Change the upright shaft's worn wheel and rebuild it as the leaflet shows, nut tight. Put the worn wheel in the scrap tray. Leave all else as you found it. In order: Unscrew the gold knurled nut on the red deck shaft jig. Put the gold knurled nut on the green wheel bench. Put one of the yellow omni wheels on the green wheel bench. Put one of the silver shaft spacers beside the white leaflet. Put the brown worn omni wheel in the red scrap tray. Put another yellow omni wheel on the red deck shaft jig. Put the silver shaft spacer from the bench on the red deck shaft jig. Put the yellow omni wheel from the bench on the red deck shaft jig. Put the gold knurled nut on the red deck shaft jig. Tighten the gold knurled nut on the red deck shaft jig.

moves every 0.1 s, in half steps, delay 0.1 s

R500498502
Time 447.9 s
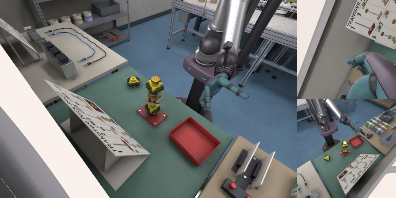C548 R561590330515492401406528483096t515488623i521606624m504606625r487607622l472604602e587521440

hold
Ri501500500r500489501l500498501
Ri502500500m501500500r500458494l502476507
Ri502500500m502500500r502437467l506446496
Rm502500500r503450448l507439468
Rr502478457l505462455
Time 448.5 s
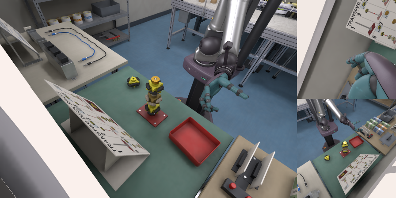C548 R561590330515492401406528483096t515488623i523605624m505606625r488561613l474576609e587521440

Rl501489465
Rl500500486
Rr500500498l501500496
R500494504r500500498l501500498
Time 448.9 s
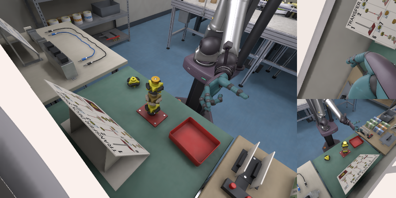C548 R561590330515492401406528483096t515488623i523606624m506606625r490539570l478538563e587521440

R500482504r500500498e500484498
R500464504r500500498e500466498
R500446502l500501499e500450500
R500434502e500444508
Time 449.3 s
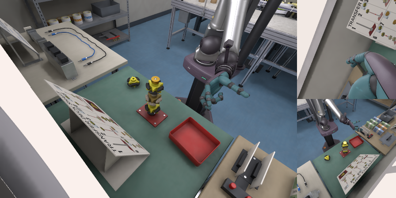C548 R561588330515492402406528483096t515488623i523606624m506606625r490539568l479538561e587519441

R500432502r500501499e500442510
R500438502l500501499e500444504
R500442502e500446500
R500446502e500446498
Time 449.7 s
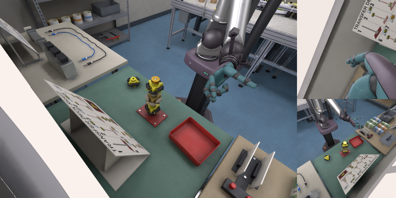C548 R561577330515492402406528483096t515488623i523606624m506606625r490540567l479539560e587510442

R498444502e500446500
R498448504e500446496
R498456504e500448486
Re498462484
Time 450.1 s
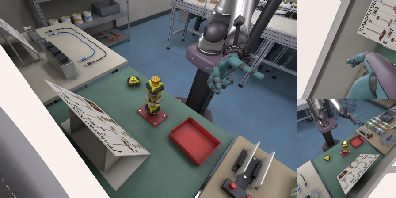C548 R561568330515492401406528483096t515488623i523606624m506606625r490540566l479539559e587501442

hold
R500496502
hold
hold
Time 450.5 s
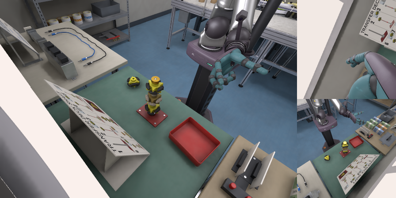C548 R561565330515492401406528483096t515488623i523606624m506606625r490540566l479539559e587496440

R498496506506496502500t500510501i500486501m500489500
R494498510516494502500t500512501i500485501m500488500
R488498514528490505500t500514501i501487500m500488500
R485498518536486507500t500512500i501489500m500488500
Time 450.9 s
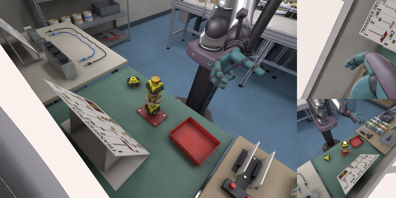C548 R560566331518499402406529483077t515500624i523590625m506594625r490540566l479539559e587495444

R483496519542482509500t500512500i500495500m500488500
R481498521544482509500t500505500i500495500m500494500
R481498521546480509500t500504500i500497500m500495500
R481500519544482509500t500504500i500497500r500500499
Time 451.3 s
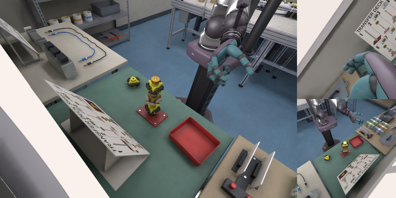C548 R558567334527523406406528480059t515510624i524583625m506584625r490540566l479539559e588495455

R486498516536486507500t501519498i499491499m500491498r500500497l500500498
R490498512524490505500t500506500i500496500m500496500r500500499l501500500
R494498508516492502500t500496500i500501500m500501500r500500501l500500501
R496498506512494502500
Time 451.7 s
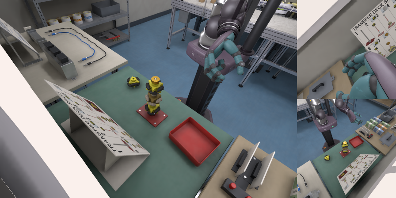C548 R556567336532539414407529478045t515518624i524578625m506579625r490540565l479539559e589495459

R496498506510496502500t500494500i500503500e518502499
R496498506510496502500
R496498506510496502500
R496500506512496502500
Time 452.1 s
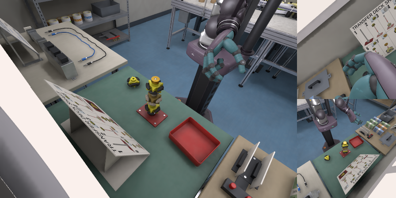C548 R555567337534544417407529477054t515512624i524581625m506581625r490540566l478539560e591495459

R492502508518492505500e516500492
R486502514526486507500
R481502517534478511500
R479502521536474513500
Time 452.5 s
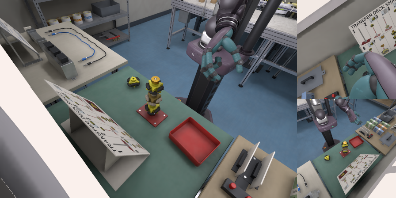C548 R554568338537553424407529475054t515512624i524581625m506581625r490540566l478539560e593495458

R475504523535470517500
R473506525531466517500
R473508525527464519500
R473508525525462519500
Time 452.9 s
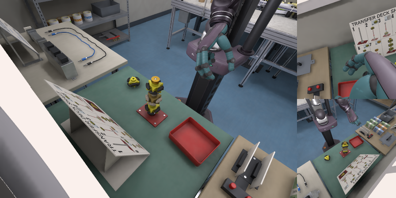C548 R551570342543570443410526465054t515512624i524581625m506581625r490540566l478539560e592495457

R475508525521460519500
R473508527519458519500
R475508527517458519500
R475510527515458520500
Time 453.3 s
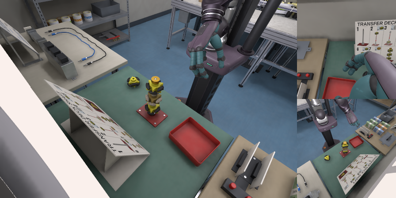C548 R547572347545581462417522448054t515512624i524581625m506581625r490540566l478539560e589495454

R475510527513456520500
R475510527509456520500
R475510529507454520500
R475510529505454520500
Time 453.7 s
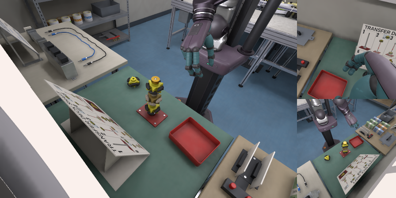C548 R543574351543588480430518431054t515512624i524581625m506581625r490540566l478539560e585495452

R477510529505454520500
R477510529503456520500
R477510529501456520500
R477510529499456522500
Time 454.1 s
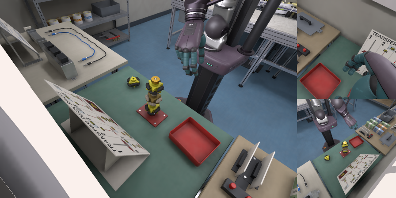C548 R538576356536593493448513415054t515512624i524581625m506581625r490540566l478539560e583495451

R479510531497456522500
R479512531495456522500
R479512531495456522500
R479512531493456522500
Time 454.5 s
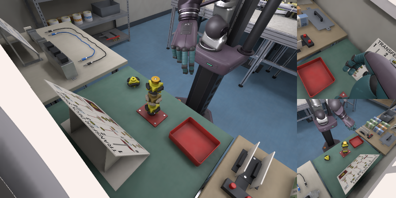C548 R534578362524597499473506404054t515512624i524581625m506581625r490540566l478539560e581495451

R479510531493456524500
R479510531491458526500
R481510531491458526500
R481510531489460528500
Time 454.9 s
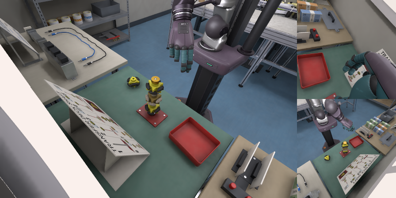C548 R530580366512599499493500400054t515512624i524581625m506581625r490540566l478539560e581495451

R481512531489460528500
R481512531489460528500
R481512531487460528500
R481512533487462530500
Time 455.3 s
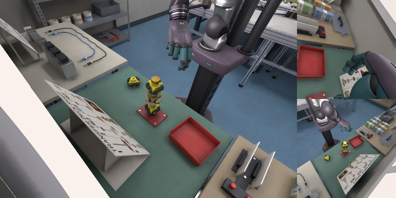C548 R526582371495600493520495402054t515512624i524581625m506581625r490540566l478539560e581495452

R481512533487464530500
R481512533487464532500
R481512531487464532500
R481512531487464534500
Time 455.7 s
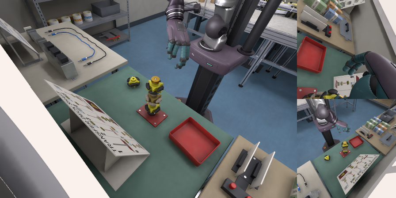C548 R522584376480597483540493409054t515512624i524581625m506581625r490540566l478539560e582495452

R481512531487466534500
R483512531485466534500
R483512531485468534500
R483512531485468534500
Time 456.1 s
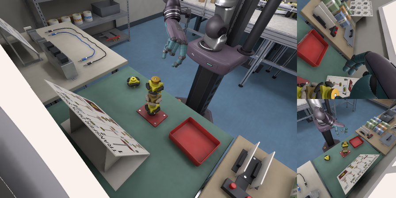C548 R519586379468591473556495418054t515512624i524581625m506581625r490540566l478539560e583495453

R483512527487472532500
R485510524489476526500
R492506516493484518500
R496504510
